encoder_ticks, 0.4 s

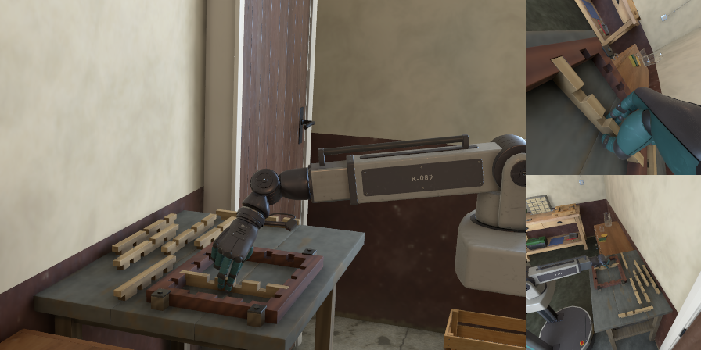R joints -16 82 64 37 -61 -96, 609 257 20, 30 1 -95, -5 100 0, 22, tips 15 28 122, 24 65 123, 7 64 123, -8 28 65, -17 31 56. Torso joints 656. Base. Camera -1 1703 614, 34 -91 -22, -93 -35 3
1872,2976,64,2471,1349,961,22,15,28,122,24,65,123,7,64,123,-8,28,65,-17,31,56,656,0,0,2048

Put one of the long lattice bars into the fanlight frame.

1872,2996,62,2464,1334,977,26,15,27,122,24,68,123,6,68,123,-9,30,76,-17,32,69,656,0,0,2048
